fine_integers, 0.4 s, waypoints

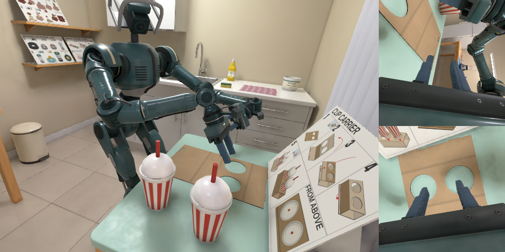R 657 -192 80, 50 5 -86, 12 -99 1, 55. L 565 -26 104, -32 -90 -29, -46 -12 88, 35. Base. Camera 821 -746 416, -47 79 -40, 84 53 7
65685,-19167,7961,-30043,-1905,-8185,5481,56520,-2583,10412,17356,-6751,462,3471,0,0,0

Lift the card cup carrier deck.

67036,-18168,1206,-30071,-2207,-8167,5481,57373,-2165,11023,17384,-6678,521,3471,-9,-9,1
